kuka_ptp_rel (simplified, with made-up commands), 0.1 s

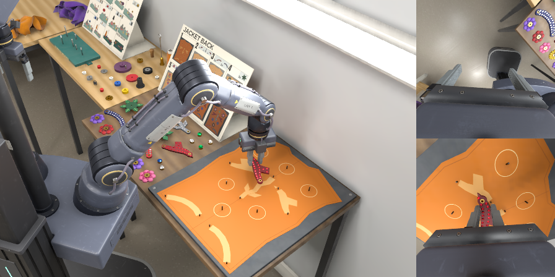R joints 53 27 8 90 -22 51 -65, 354 -557 72, 0 0 -100, 52 -86 0, 24. L joints -22 -4 -24 110 -22 74 5, 340 300 259, 0 0 -100, 0 -100 0, 110. Torso joints 502. Base. Camera -644 -695 1086, 71 21 -68, 29 -96 0

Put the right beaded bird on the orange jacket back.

R: PTP_REL {A1 2.75, A2 1.06, A3 -0.01, A4 -2.63, A5 1.35, A6 0.93, A7 -3.50}
R: GRIP(0.0)
